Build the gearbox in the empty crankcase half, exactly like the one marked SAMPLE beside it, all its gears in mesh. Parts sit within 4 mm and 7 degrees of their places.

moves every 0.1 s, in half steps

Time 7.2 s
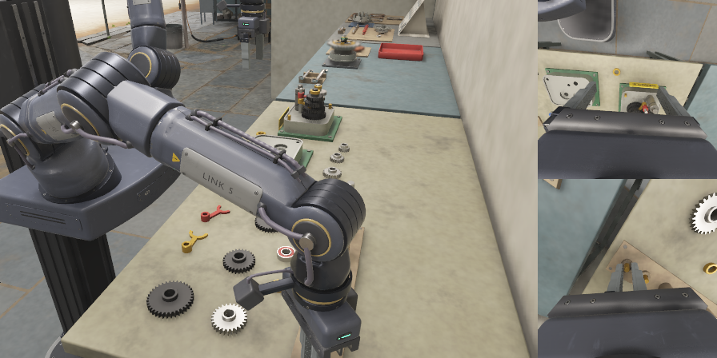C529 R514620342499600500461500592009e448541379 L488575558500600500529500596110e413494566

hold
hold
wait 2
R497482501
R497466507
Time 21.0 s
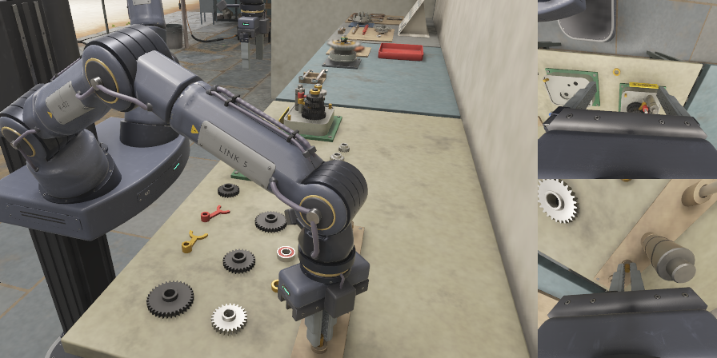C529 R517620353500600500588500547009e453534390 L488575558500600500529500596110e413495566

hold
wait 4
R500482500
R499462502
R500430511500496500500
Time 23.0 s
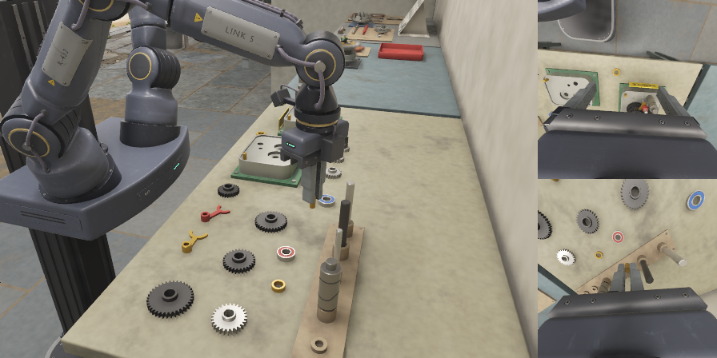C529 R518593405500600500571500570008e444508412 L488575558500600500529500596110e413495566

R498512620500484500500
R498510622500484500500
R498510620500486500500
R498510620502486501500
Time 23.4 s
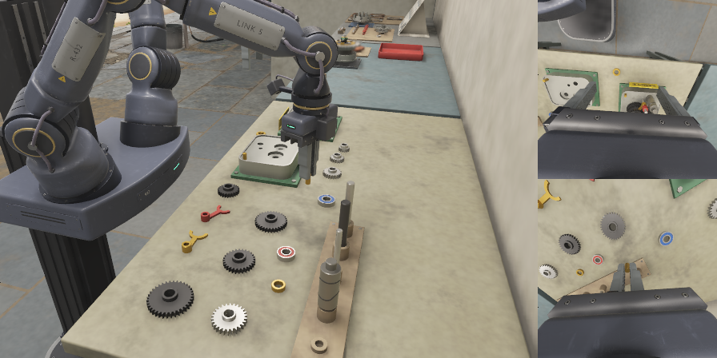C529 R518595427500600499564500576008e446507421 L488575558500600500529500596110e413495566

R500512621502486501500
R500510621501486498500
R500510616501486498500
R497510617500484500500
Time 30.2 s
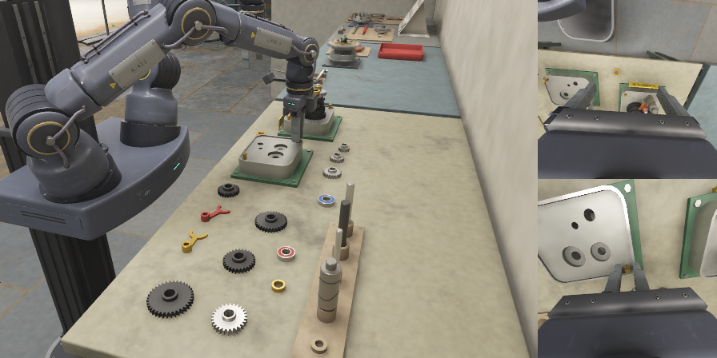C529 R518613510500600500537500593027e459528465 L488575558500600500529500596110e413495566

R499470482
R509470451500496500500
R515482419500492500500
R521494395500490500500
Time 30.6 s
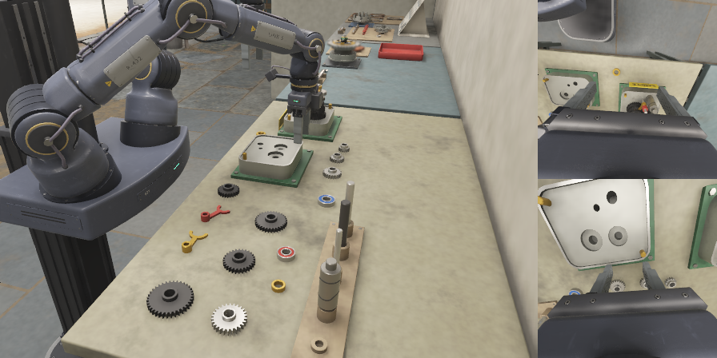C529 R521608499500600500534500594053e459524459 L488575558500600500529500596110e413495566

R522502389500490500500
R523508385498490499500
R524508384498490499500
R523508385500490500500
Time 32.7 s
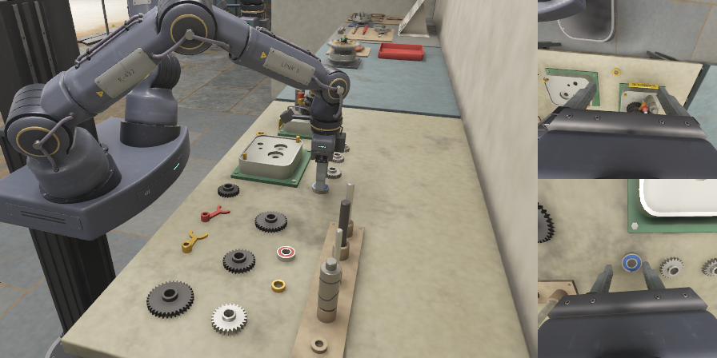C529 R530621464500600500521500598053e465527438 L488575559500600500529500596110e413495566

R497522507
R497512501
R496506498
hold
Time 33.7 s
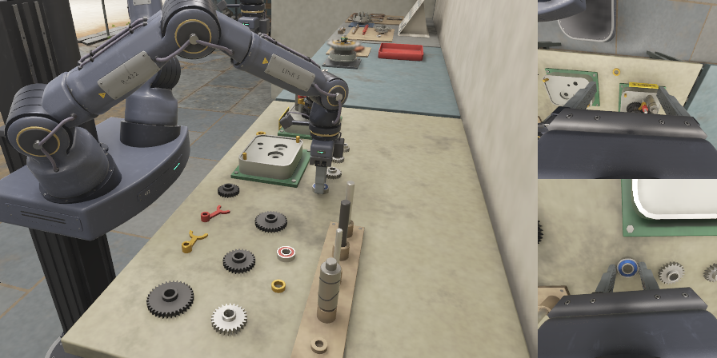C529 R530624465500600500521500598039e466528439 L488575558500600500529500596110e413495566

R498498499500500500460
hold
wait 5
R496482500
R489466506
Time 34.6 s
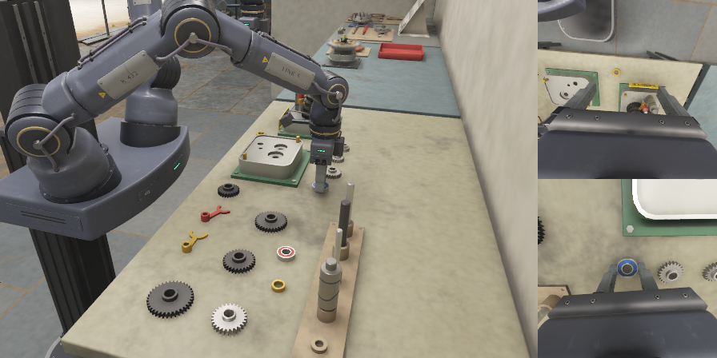C529 R530622465500600500521500598039e465528439 L488575558500600500529500596110e413495566

R471446524
R451436546
R433438566
R420450574
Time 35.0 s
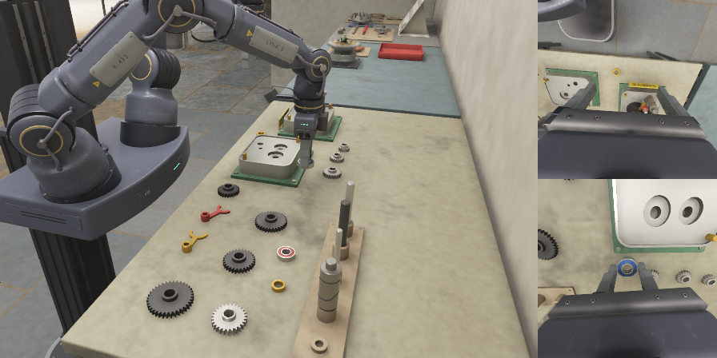C529 R519611476500600500521500598039e458518442 L488575558500600500529500596110e413495566

R418468575
R421480572500500500500
R436496559
R459506538
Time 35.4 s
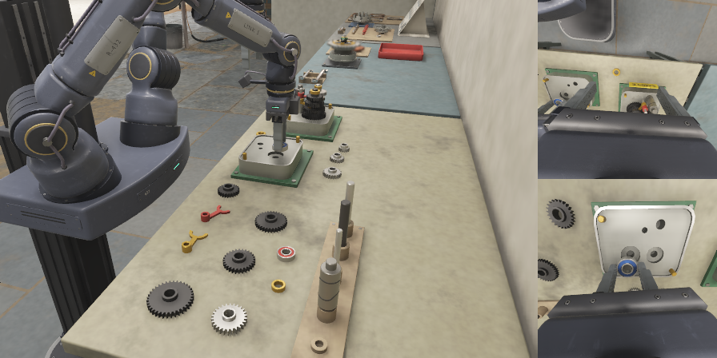C529 R505608489500600499521501598039e450511448 L488575558500600500529500596110e413495566

R479510517
R491510505
R496508498
hold
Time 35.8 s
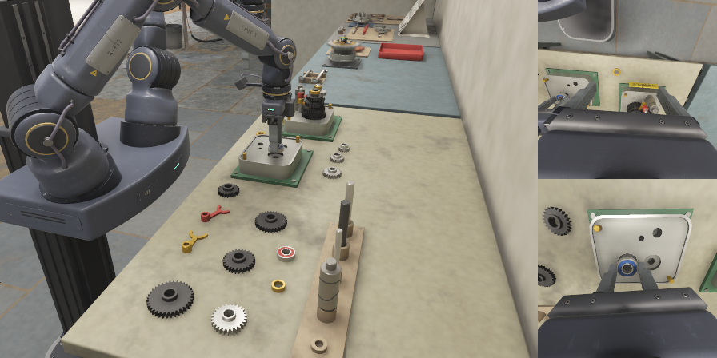C529 R504610491500600500521500598039e450511450 L488575558500600500529500596110e413495566

R499502497
hold
hold
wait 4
R496506500
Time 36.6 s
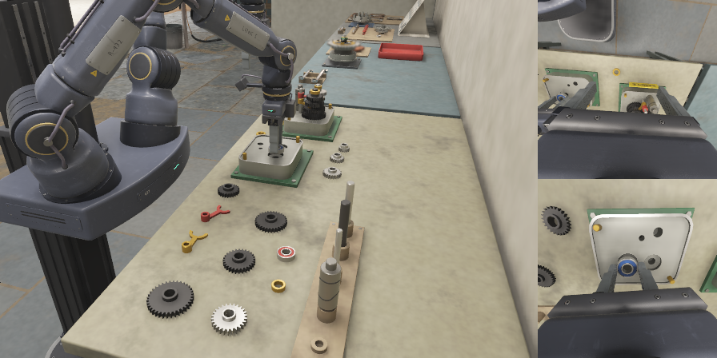C529 R504610490500600500521500598039e450511450 L488575558500600500529500596110e413495566

R496512500
R496516500
R498514499
hold
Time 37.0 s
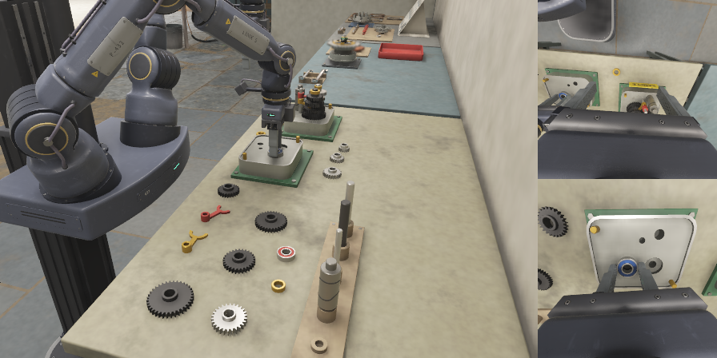C529 R503614491500600500521500598039e451512451 L488575558500600500529500596110e413495566

hold
R498508499
R498516499
R498522499e512512499
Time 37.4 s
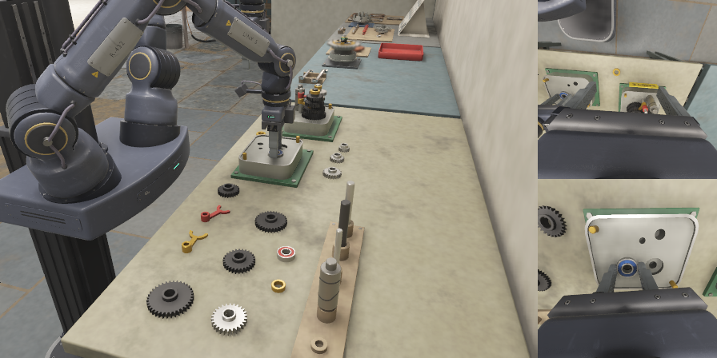C529 R504614491500600500521500598039e452513451 L488575558500600500529500596110e413495566

R496524498
hold
R496518498
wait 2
R496504498
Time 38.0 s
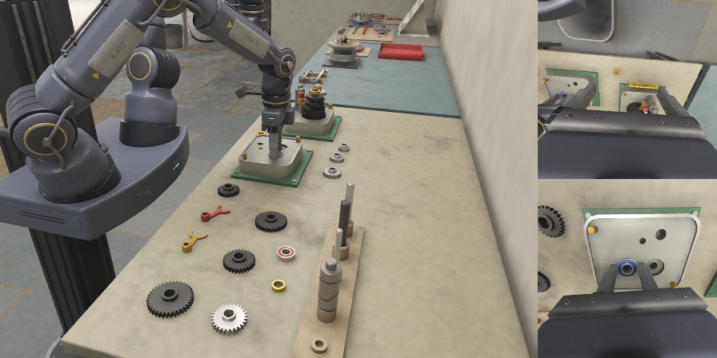C529 R504615491500600500521500598039e452513450 L488575558500600500529500596110e413495566

R496494498
R496492498
hold
hold
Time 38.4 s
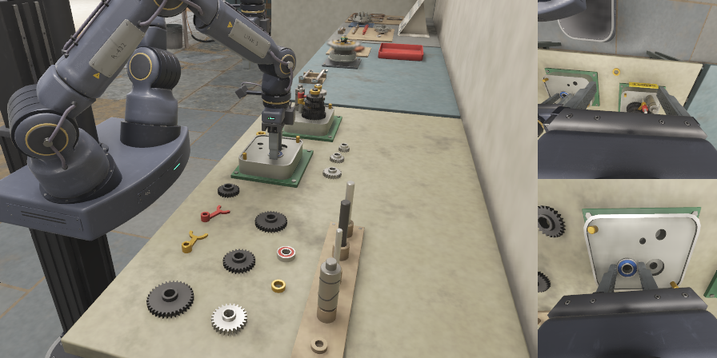C529 R504615491500600500521500598039e452513450 L488575558500600500529500596110e413495566

hold
R496498498
hold
hold
hold
R498498499
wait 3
R498498499500500500512
hold
hold
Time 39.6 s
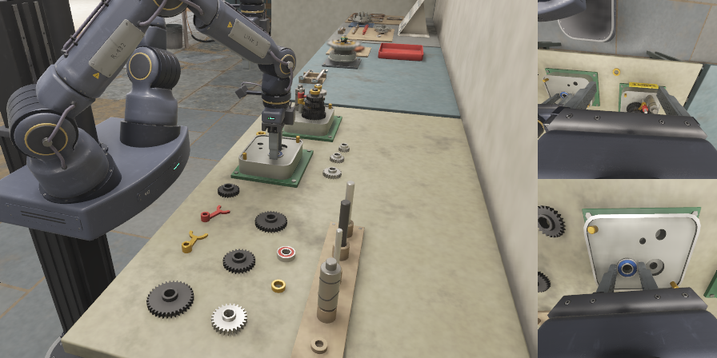C529 R504615491500600500521500598039e452513450 L488575558500600500529500596110e413495566

hold
hold
hold
R496482494
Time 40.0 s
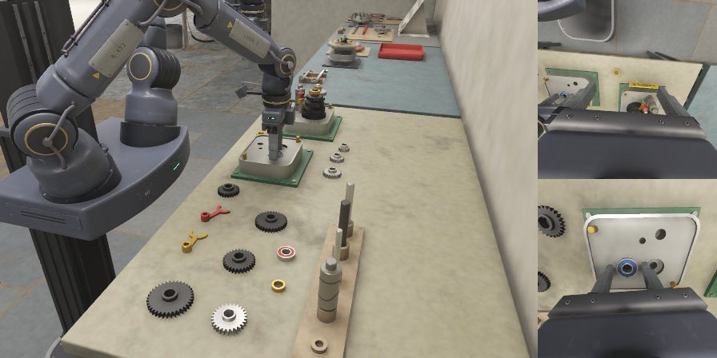C529 R504615491500600500521500598051e452513450 L488575558500600500529500596110e413495566

R497468483
R499468449
R501482415
R503496392
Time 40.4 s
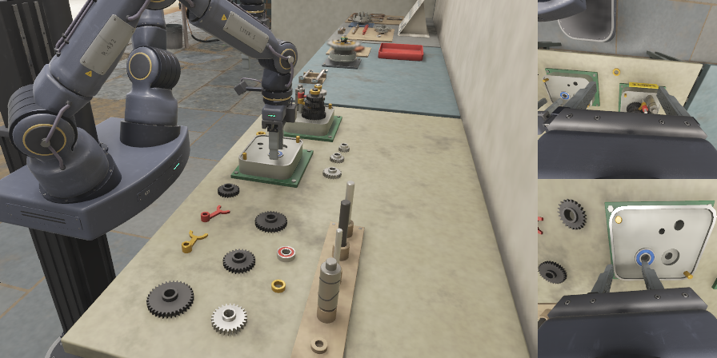C529 R504610479500600500521500598051e449509444 L488575558500600500529500596110e413495566

R502502384
R503504381
R502504378
R503502383
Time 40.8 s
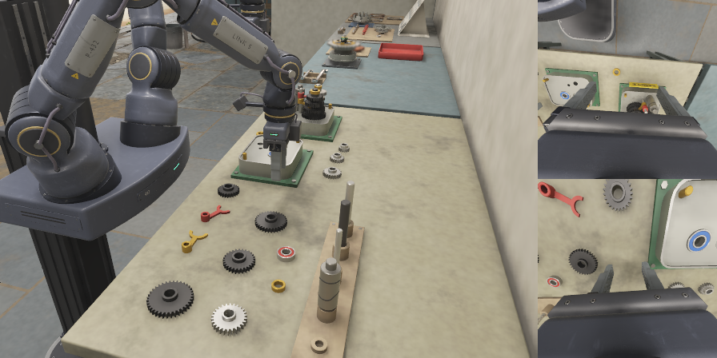C529 R505611458500600500521500598051e447507430 L488575558500600500529500596110e413495566

R503502383
R503500381
R503500381
R503500381
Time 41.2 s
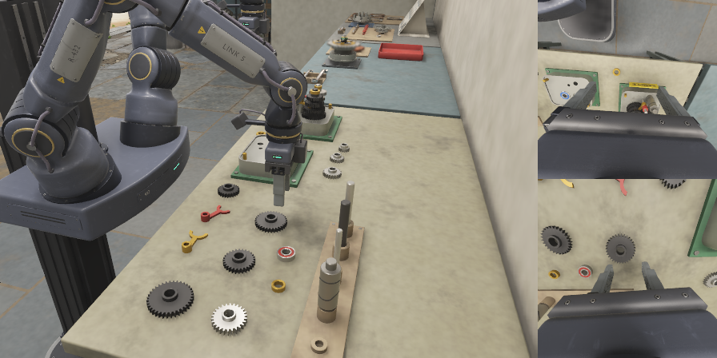C529 R506611430500600500521500598051e444507418 L488575558500600500529500596110e413495566

R504502383501498498500
R504508385
R502512393
R501520426
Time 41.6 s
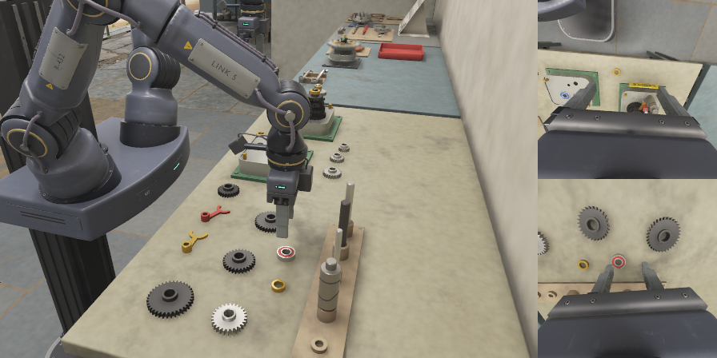C529 R507613410500600501520499598051e442509407 L488575558500600500529500596110e413495566

R501522459
R499522482
R498514495
R497508501
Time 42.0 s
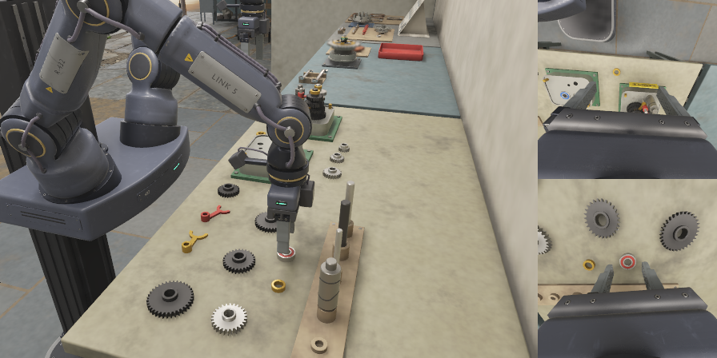C529 R507617404500600501520499598051e444512405 L488575558500600500529500596110e413495566

R497504501
hold
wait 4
R499498502
hold
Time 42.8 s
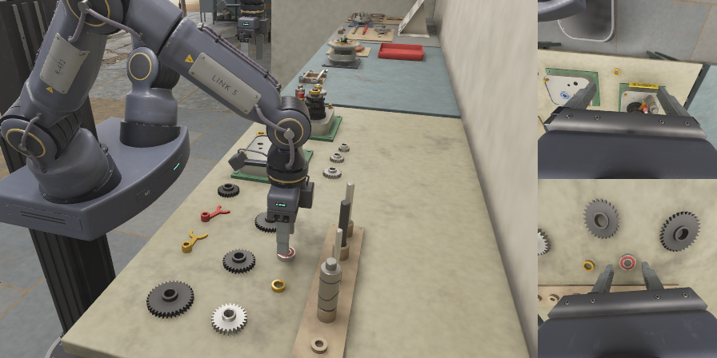C529 R507618405500600500520500598051e444512405 L488575558500600500529500596110e413495566

hold
hold
R499512502
R499524502498502499500
R497530501
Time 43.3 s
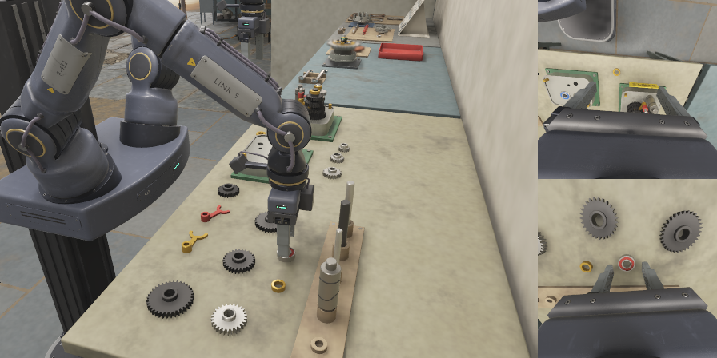C529 R507619405500600500520500598051e446513405 L488575558500600500529500596110e413495566

R498526499500500500500
R498516499
hold
hold
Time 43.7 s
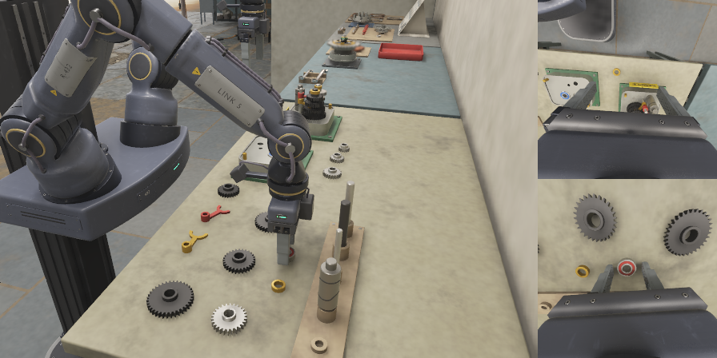C529 R507624405500600500520500598051e447515405 L488575558500600500529500596110e413495566

hold
R498500499500500500460
R498500499500500500460
R498500499500500500460
R498498499500500500460
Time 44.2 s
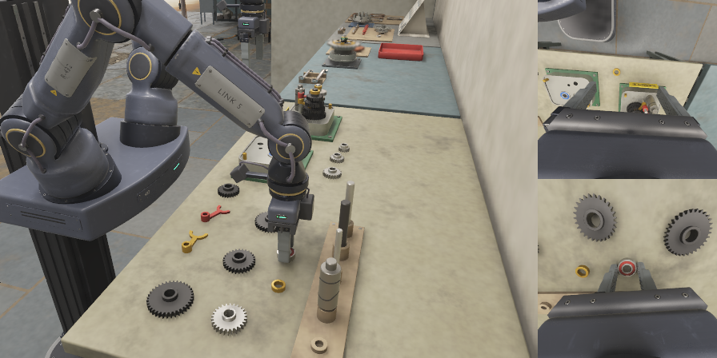C529 R507624405500600500520500598034e447515405 L488575558500600500529500596110e413495566

R497498501500500500490
R497498501500500500490
R498498499500500500490
R498498499
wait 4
R498484504
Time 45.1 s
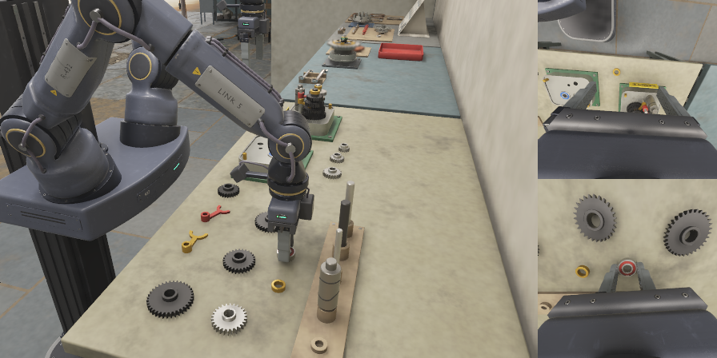C529 R507624405500600500520500598033e447515405 L488575558500600500529500596110e413495566

R499470513
R497464545500496500500
R497466580500490500500
R498474602500482500500
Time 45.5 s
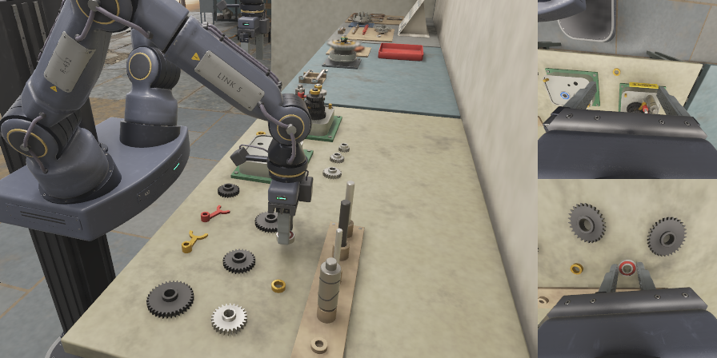C529 R507618413500600500517500598033e446511409 L488575558500600500529500596110e413495566

R499480614500476500500
R497486617500472500500
R498484620500472500500
R498484616500472500500
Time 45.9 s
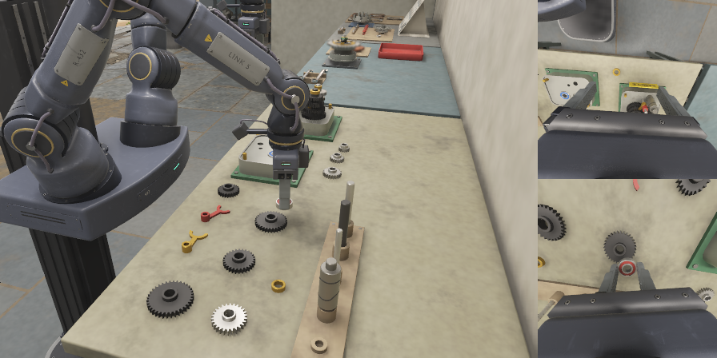C529 R507615434500600500502500600033e447509419 L488575558500600500529500596110e413495566

R497484617501472498500
R497484617503472499500
R497484617502472501500
R497484617500472500500
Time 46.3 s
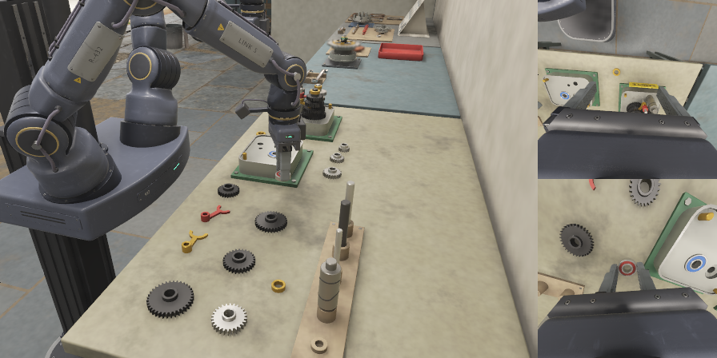C529 R507612461500600500479500598033e450510429 L488575558500600500529500596110e413495566

R498484616500474500500e518514552
R498482616501474498500
R498484616501474498500
R498488611501476498500
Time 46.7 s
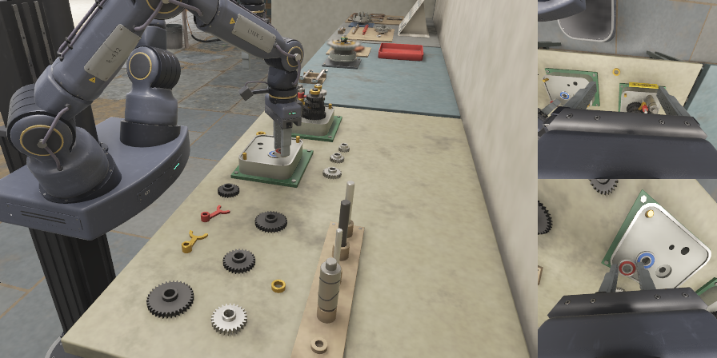C529 R507609485500600500462500592033e453513441 L488575558500600500529500596110e413495566

R497492604502480501500
R497498575502488501500
R497506549
R499510522
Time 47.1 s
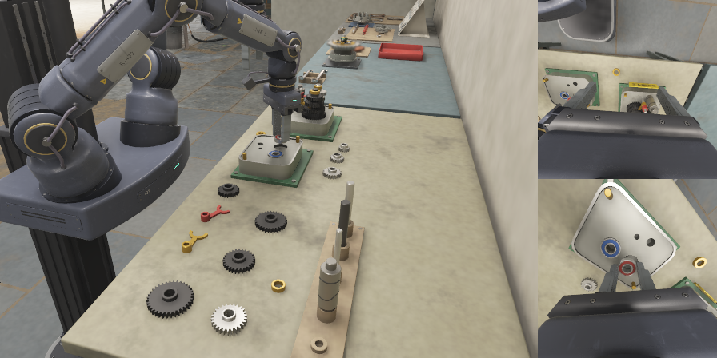C529 R507609502500600500453500588033e456517452 L488575558500600500529500596110e413495566

R498510505
R498506499
R499504497
hold
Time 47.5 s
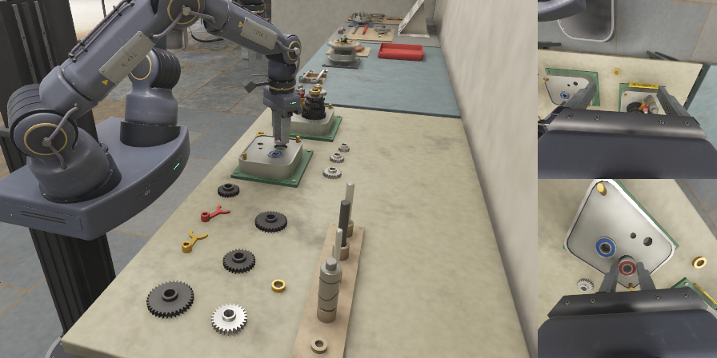C529 R507610503500600500453500588033e456518453 L488575558500600500529500596110e413495566

hold
hold
R496498498498500499500
hold
hold
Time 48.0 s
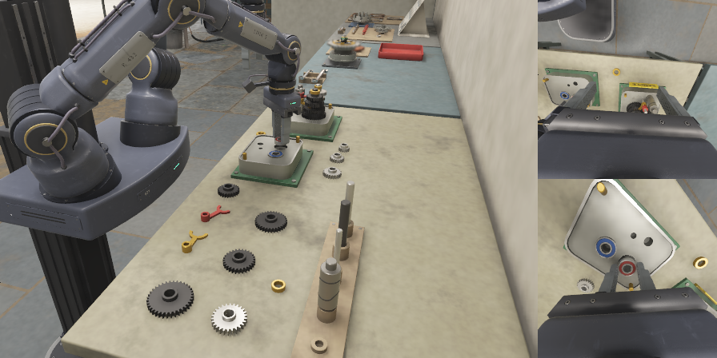C529 R507611503500600500453500588033e456518453 L488575558500600500529500596110e413495566

hold
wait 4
R497498497
hold
hold
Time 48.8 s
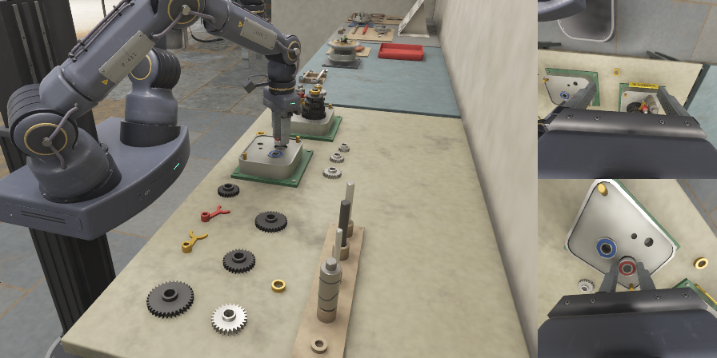C529 R507611503500600500453500588033e456518453 L488575558500600500529500596110e413495566

hold
R498506499
R498514499
R498516499
R498512499
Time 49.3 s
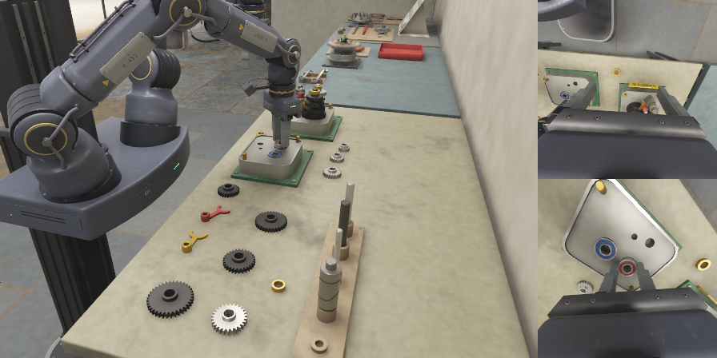C529 R507613503500600500453500588033e457519453 L488575558500600500529500596110e413495566

R498508499
hold
hold
R496508498
R498516499
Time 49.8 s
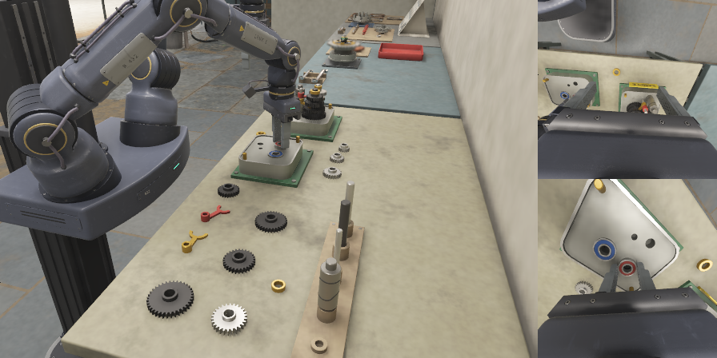C529 R507614503500600500453501588033e457520453 L488575558500600500529500596110e413495566

R498522499
R496526498
R496524498
hold
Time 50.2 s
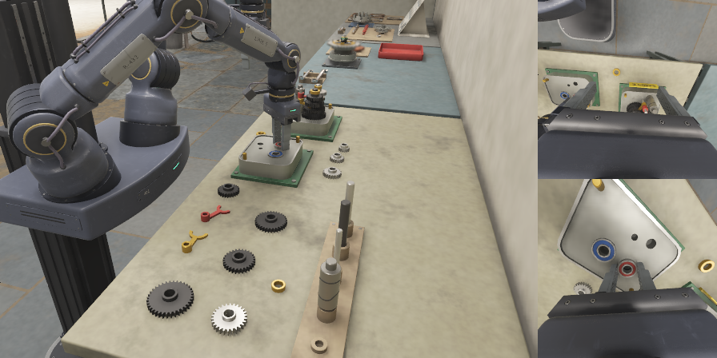C529 R507615503501600500453500588034e458520454 L488575558500600500529500596110e413494566

hold
R497506497
R496494498
R496492498
hold
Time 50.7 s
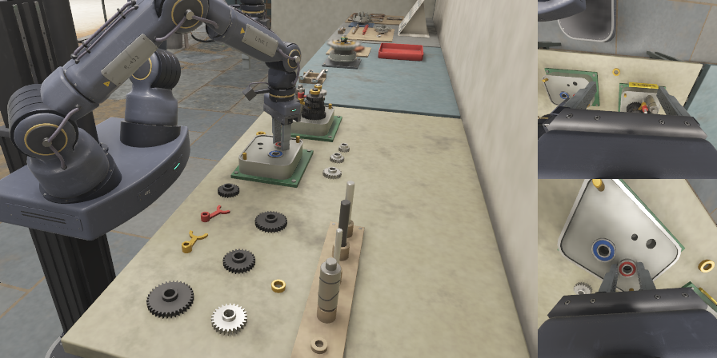C529 R507615503500600500453500588034e458520454 L488575558500600500529500596110e413495566

hold
hold
R496498498
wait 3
R498498499
hold
hold
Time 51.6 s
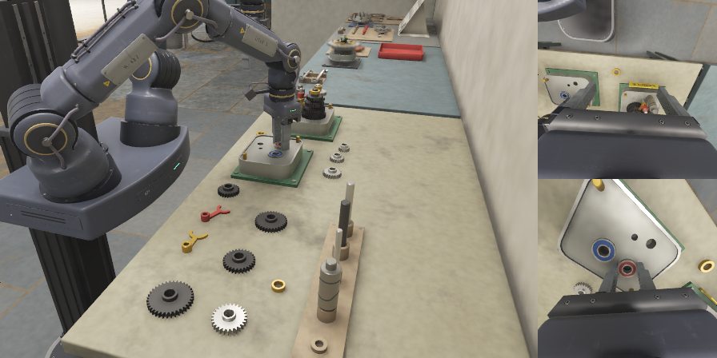C529 R507615503500600500453500588034e458520454 L488575558500600500529500596110e413495566

hold
R498498499500500500512
hold
hold
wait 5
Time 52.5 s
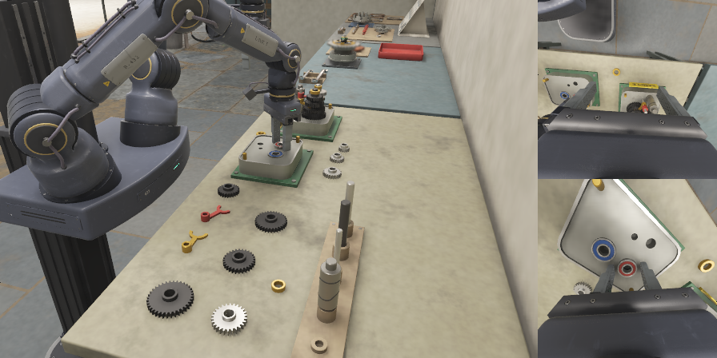C529 R507615503500600500453500588046e458520454 L488575558500600500529500596110e413495566

hold
hold
R495484496
R494472493
R495474496
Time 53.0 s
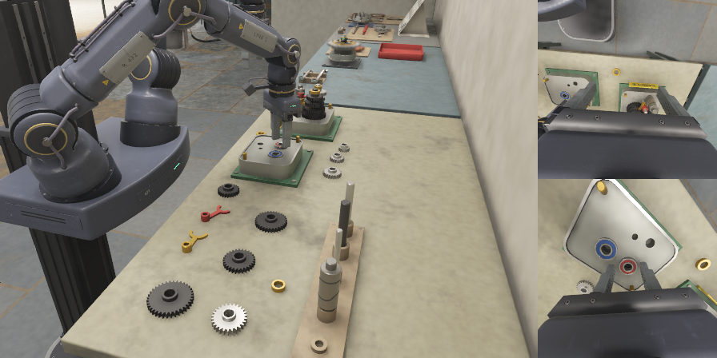C529 R507612502500600500453500588046e457519453 L488575558500600500529500596110e413495566

R496490498
hold
hold
R498498499500500500474
hold
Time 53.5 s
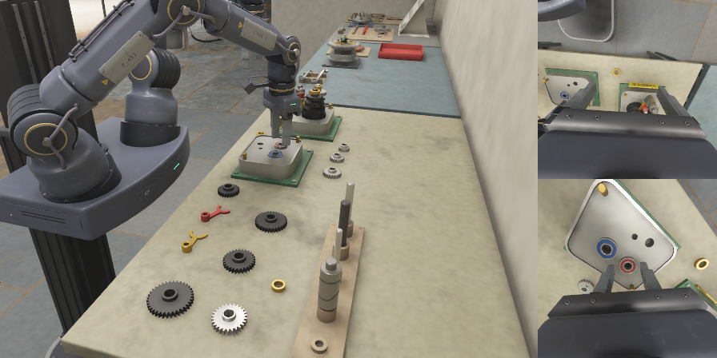C529 R507611502500600500453500588043e456518453 L488575558500600500529500596110e413495566

hold
hold
hold
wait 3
R498516499
